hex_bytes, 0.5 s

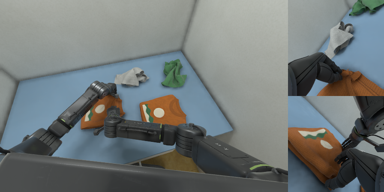R -169 658 279, -3 99 12, -28 -12 95, 56, tips 13 5 105, 18 74 106, 3 74 105, -10 74 102, -23 75 92. L -183 664 437, 0 100 0, -15 0 -99, 0, tips 13 -29 106, 21 -40 105, 2 -42 107, -10 -38 102, -23 -40 92. Base. Head 6 57. Camera 1495, 0 84 54, 100 0 0

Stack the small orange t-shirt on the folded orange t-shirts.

7FF7DB8208008008004CF800800800800800800800800800800800800800800800800800800800800800FFF800800800800800800800800800800800800800800800800800800800800
